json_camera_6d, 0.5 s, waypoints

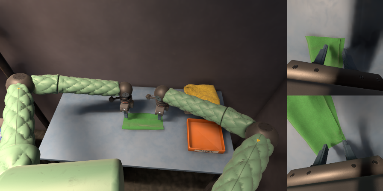R 104 120 1259, 1 63 78, 26 -75 61, 42. L -102 110 1272, 1 69 73, 20 -71 67, 42. Base. Camera 1097, -1 -63 -77
{"right": {"position": [0.104, 0.120, 1.259], "rotation": [-0.966, -0.191, 0.173, 0.257, -0.752, 0.608], "gripper": 0.042}, "left": {"position": [-0.102, 0.110, 1.272], "rotation": [-0.979, -0.141, 0.145, 0.202, -0.715, 0.670], "gripper": 0.042}, "base": [0.000, 0.000, 0.000]}

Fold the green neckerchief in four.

{"right": {"position": [0.109, 0.134, 1.231], "rotation": [-0.750, -0.553, 0.363, 0.661, -0.636, 0.398], "gripper": 0.039}, "left": {"position": [-0.061, 0.095, 1.266], "rotation": [-0.818, -0.418, 0.395, 0.575, -0.599, 0.557], "gripper": 0.039}, "base": [0.000, 0.000, 0.000]}
